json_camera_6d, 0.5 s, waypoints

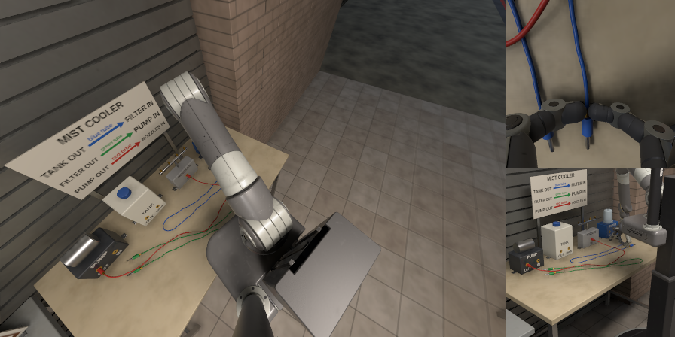R -169 18 1071, -1 53 85, -65 -65 39, 1, tips 0 -17 157, 30 118 162, 0 7 159, -30 118 162. Base. Camera 917, 0 -53 -85
{"arm": {"position": [-0.169, 0.018, 1.071], "rotation": [-0.756, 0.554, -0.349, -0.655, -0.645, 0.394], "gripper": 0.001, "thumb": [0.000, -0.017, 0.157], "index": [0.030, 0.118, 0.162], "middle": [0.000, 0.007, 0.159], "ring": [-0.030, 0.118, 0.162]}, "base": [0.000, 0.000, 0.000]}

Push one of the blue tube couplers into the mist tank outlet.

{"arm": {"position": [-0.167, 0.012, 1.060], "rotation": [-0.756, 0.552, -0.350, -0.654, -0.637, 0.407], "gripper": 0.000, "thumb": [0.000, -0.012, 0.156], "index": [0.030, 0.107, 0.170], "middle": [0.000, 0.000, 0.156], "ring": [-0.030, 0.107, 0.170]}, "base": [0.000, 0.000, 0.000]}
